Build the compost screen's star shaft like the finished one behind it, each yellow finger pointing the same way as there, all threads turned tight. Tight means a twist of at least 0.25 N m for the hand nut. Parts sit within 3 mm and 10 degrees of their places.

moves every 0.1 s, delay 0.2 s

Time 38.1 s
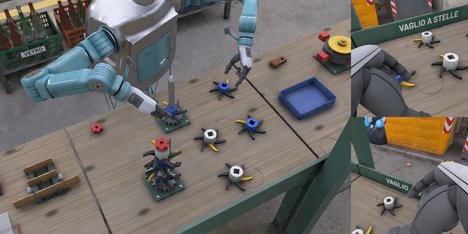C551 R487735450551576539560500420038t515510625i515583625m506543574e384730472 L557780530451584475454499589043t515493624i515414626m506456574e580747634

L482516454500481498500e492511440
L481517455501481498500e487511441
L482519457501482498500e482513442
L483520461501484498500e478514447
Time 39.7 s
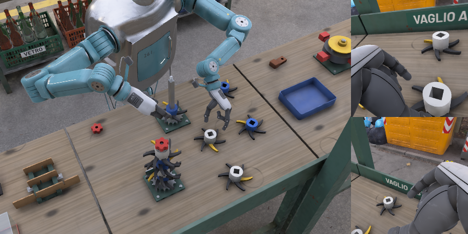C551 R486735449551577539560500420038t515510625i515583625m506543574e384730472 L537801485475587457414500551043t515493624i515414626m506456574e565760581

L494513491t500496500i500504500e492504491
L497510495t500497500i500504500
L499505498t500497500i500504500
Lt500497500i500505500
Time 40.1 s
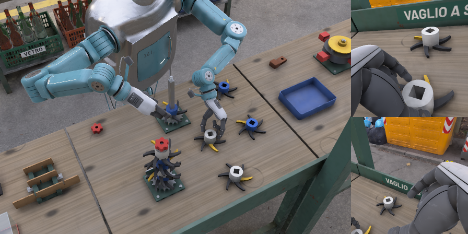C551 R486735449551577539560500420038t515510625i515583625m506543574e384730472 L534807479475587457414500551036t515488624i515418626m506456574e560762576

Lt500496500i500505500
Lt500496500i500506500
Lt500501500i499501500
Lt500494499i500508498m500500499
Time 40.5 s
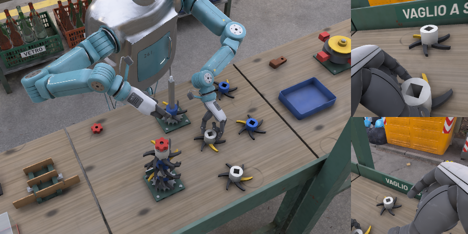C551 R486735450551577539560500420038t515510625i515583625m506543574e384730472 L533808478475587457414500551030t515485624i516423626m506456574e560763575

Lt501486498i501515497m500500497
Lt501479496i502520495
L500498500i502518496m500500497
L500489500500501500500t502479496i503520496m500500497
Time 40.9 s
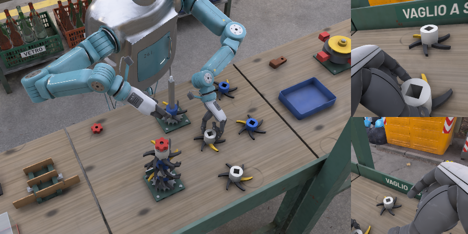C551 R486735450551577539560500420038t515510625i515583625m506543574e384730472 L533808478475587457414500551027t515484624i515426625m506456572e560763575

L500478499500503500500t502479496m500500497
L499469500500509500500m500500497
L498462502500514500500e512476507
L496459504500517500500m500500497e513473509
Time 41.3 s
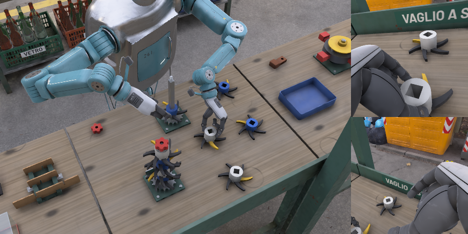C551 R486735449551577539560500420038t515510625i515583625m506543574e384730472 L533804478474587457415500552027t515483624i516426626m506456569e561761576

L494458504500518500500e511475508
L493459504500518500500m500500497e509477508
L493458504500518500500e506477506
L493458505500518500500e504478505
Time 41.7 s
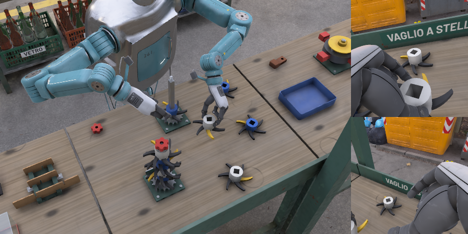C551 R486735450551577539560500420038t515510625i515583625m506543574e384730472 L531785480464587466432500573027t515483624i516426626m506456566e566751579

L493459505500518500500m500499498e503480504
L493459504500518500500e501482502
L492459505500518500500e498484498
L490459506500518500500e496485496
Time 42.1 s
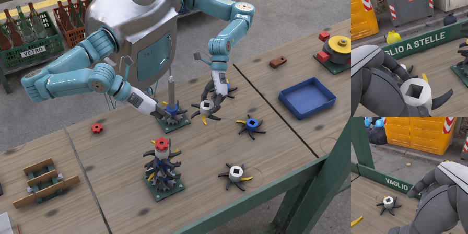C551 R486735450551577539560500420038t515510625i515583625m506543574e384730472 L528769482457587475451500587027t515483624i516426626m506456564e568741581

L488461507500518500500e494485494
L486462508500519500500e493486494
L483465511500518500500e492487492
L476474516500518500500e494492494
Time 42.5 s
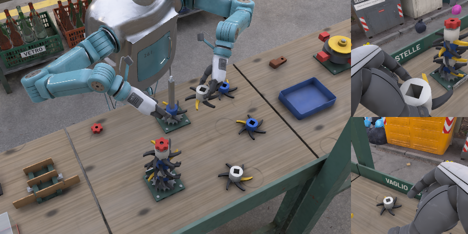C551 R486735449551577539560500420038t515510625i515583625m506543574e384730472 L523750485452587489479500598027t515483624i516426626m506455562e566734579

L471484520500518500500e496497496
L468493522500518500500e497501496
L467499522500518500500e497504496
L467502522500517501500e497506495
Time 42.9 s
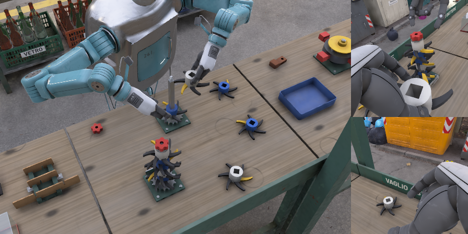C551 R486735449551577539560500420038t515510625i515583625m506543574e384730472 L512740493451587502506501600027t515483624i516426626m506455562e563731577

L469503521500516501500e497507495
L475504517500513500500
L482503512500510500500
L490501506
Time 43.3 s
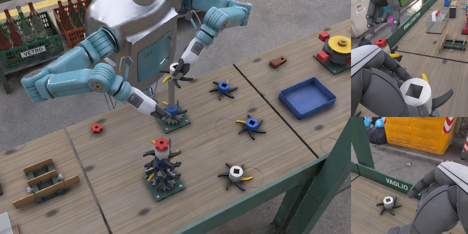C551 R486735450551577539560500420038t515510625i515583625m506543574e384730472 L498741503452587514530501595027t515483624i516426626m506455562e562733575

L497500502501502500500
hold
hold
L500505500500499500500
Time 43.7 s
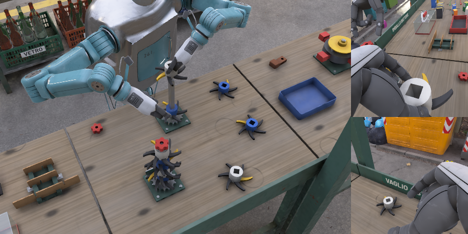C551 R486735450551577539560500420038t515510625i515583625m506543574e384730472 L495741505454587518537501593027t515483624i516426626m506455562e561734573

L500510500
L501514500500499500500
L501516500
L501517500
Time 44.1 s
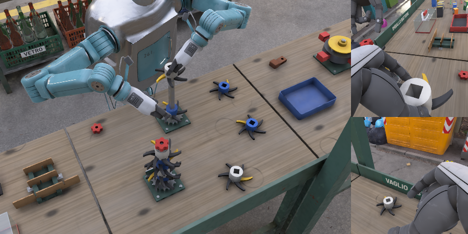C551 R486735450551577539560500420038t515510625i515583625m506543574e384730472 L494744506454587518536500593027t515483624i516426626m506455562e562735574

L500518500
L500524500
L500530500
L500536500e504519506
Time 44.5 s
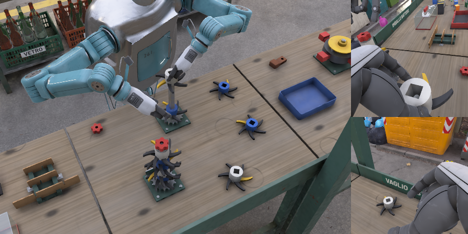C551 R486735450551577539560500420038t515510625i515583625m506543574e384730472 L495752505453587517535501593027t515483624i516426626m506455562e563740575

L500541500e504521507
L501543500t503479496e503524507
L500543500e501525506
L500540500e500522506
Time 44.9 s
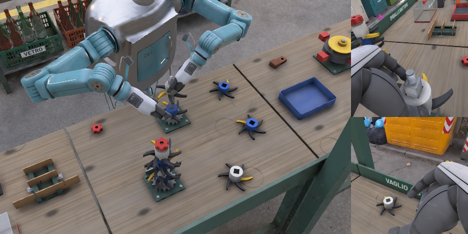C551 R486735450551577539560500420038t515510625i515583625m506543574e384730472 L495766505453587517536501593027t515483624i516426626m506455562e564748577

L500536500
L500528500
L500519500t502484498i501515497
L500510500t500495499i500505499
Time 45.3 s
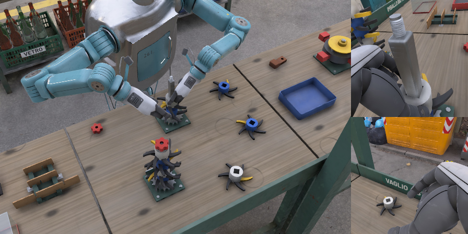C551 R486735450551577539560500420038t515510625i515583625m506543574e384730472 L495785505453587517536500593027t516483624i516426626m506455562e564758579

Lt500501500i500499500
Lt500501500
Lt500502500i501498500
Lt500502500
Lt500505500i500493500m500500502
Lt499505500i499493500m500501506
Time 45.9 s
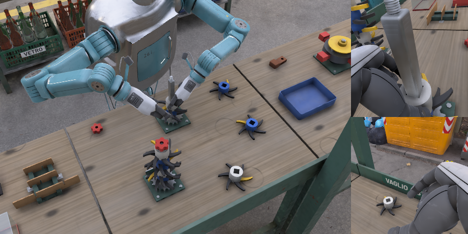C551 R486735450551577539560500420038t515510625i515583625m506543574e384730472 L495789505453587517536500593031t516486624i516424626m506455562e564761580

Lt499503500m500502507
Lm500501507
Lm500500506
hold
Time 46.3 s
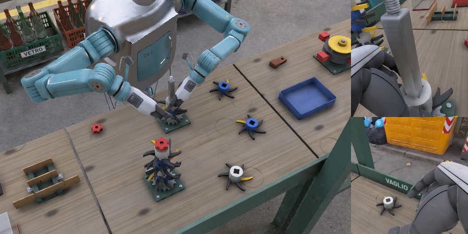C551 R486735450551577539560500420038t515510625i515583625m506543574e384730472 L495789505454587517536500593038t515490625i516417626m506457569e564761580

hold
L510493497t500503500i500497500m500500501
L521486493500499500500
L532479489500497500500
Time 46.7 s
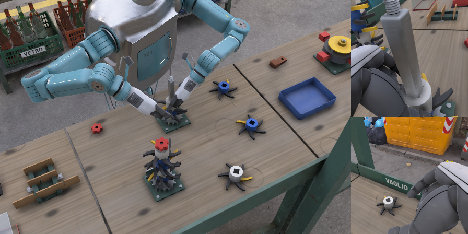C551 R486735450551577539560500420038t515510625i515583625m506543574e384730472 L495789505454587517536500593039t515490624i515417626m506457574e564761580

L540477487500494501500
L548486491501490502500
L553498497501487502500
L555506501500485502500e515501526
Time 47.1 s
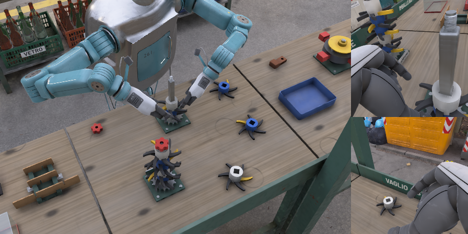C551 R486735449551577539560500420038t515510625i515583625m506543574e384730472 L507781501452587515531501595042t515493624i515414626m506457574e566757581

L555510502500485502500e514502526
L554512503501485502500
L554514503501485502500
L554513504500485502500
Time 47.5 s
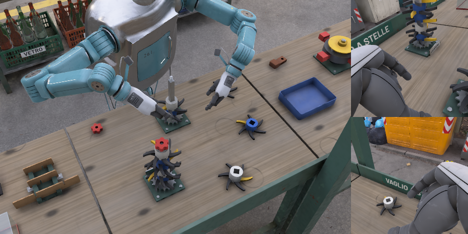C551 R486735450551577539560500420038t515510625i515583625m506543574e384730472 L533783501447584504508501600042t515493624i515414626m506457574e572757591

L554513505500485502500
L554513504500485502500
L554513503499485503500
L553513504499485502500
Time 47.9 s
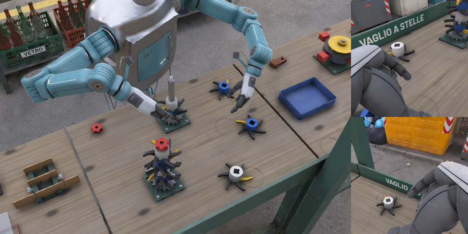C551 R486735450551577539560500420038t515510625i515583625m506543574e384730472 L554788502444583494488500599042t515493624i515414626m506457574e575760600

L553514504499485502500e502501507
L550517502500486502500
L545519500499486502500
L528521497499489501500
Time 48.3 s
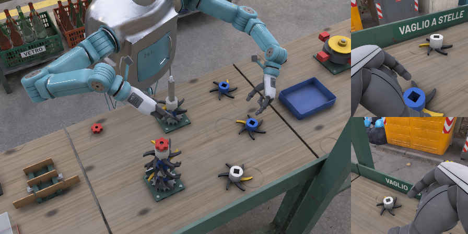C551 R486735450551577539560500420038t515510625i515583625m506543574e384730472 L580794503444580478464500593042t515493624i515414626m506457574e576762604

L512520496500492500500
L503512496500495500500
hold
L500500500
